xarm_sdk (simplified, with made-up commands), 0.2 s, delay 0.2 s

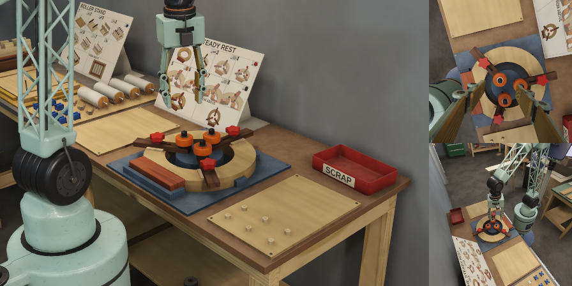R 108 -467 213, 0 -1 -100, -36 -93 1, 80. Camera -1154 538 827, 67 -60 -43, -67 -74 -1
arm.set_servo_cartesian([108.4, -467.0, 212.9, 179.4, 0.0, -21.4])
arm.set_gripper_position(385)

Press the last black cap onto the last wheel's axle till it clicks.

arm.set_servo_cartesian([108.4, -466.7, 248.3, 180.0, 0.4, -21.4])
